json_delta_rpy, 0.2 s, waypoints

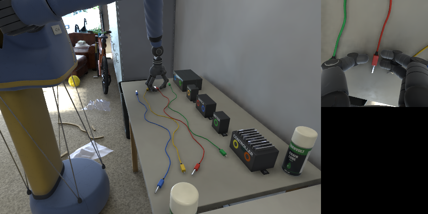R 665 144 3, 1 0 -100, -87 -49 0, 28, tips 0 -26 159, 15 24 160, -15 24 160. Base. Camera 583 -1172 571, 7 88 -47, 100 -7 1

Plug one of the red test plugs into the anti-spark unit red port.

{"arm": {"position": {"x": -0.3, "y": -0.9, "z": 0.6}, "rotation": {"roll": 0.0, "pitch": -0.1, "yaw": -0.1}, "grip": 0.12, "thumb": {"thumb_x": 0.0, "thumb_y": 6.0, "thumb_z": 0.0}, "index": {"index_x": 0.0, "index_y": -5.0, "index_z": 0.0}, "middle": {"middle_x": 0.0, "middle_y": -5.0, "middle_z": 0.0}}, "base": {"forward": 0.1, "left": 0.2, "turn_left": 0.1}}
